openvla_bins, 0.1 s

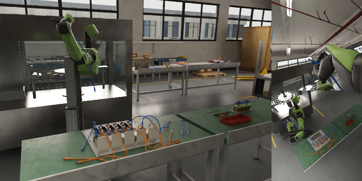R -504 -480 1515, -55 -2 84, 50 -81 30, 0, tips 19 37 105, 19 56 107, 7 46 62, -11 44 56. Base. Camera 1629, 1 -97 -24

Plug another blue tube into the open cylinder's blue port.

115 132 123 129 120 117 0 128 128 128 128 128 128 128 128 128 128 128 128 128 128 128
